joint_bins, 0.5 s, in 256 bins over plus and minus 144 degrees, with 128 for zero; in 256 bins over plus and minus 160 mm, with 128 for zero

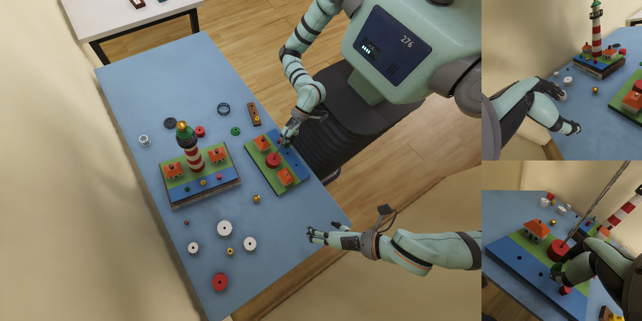R joints 14 18 -55 122 22 -97 95, 324 6 76, -1 26 -97, 100 5 1, 6, tips 13 26 104, 13 51 105, 6 38 53. L joints 42 87 -55 106 118 -36 15, 459 303 200, -13 -42 -90, -96 30 0, 59, tips 13 -3 105, 18 -75 106, 4 -75 105. Torso joints 295. Base. Camera 712 222 819, -24 -31 -92, -85 52 5

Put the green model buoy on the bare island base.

130 120 123 118 122 131 131 0 128 128 128 128 128 128 128 128 128 128 128 128 128 128 128 128 188 128 128 128 128 128 128 128 128 128 128 128 128 128
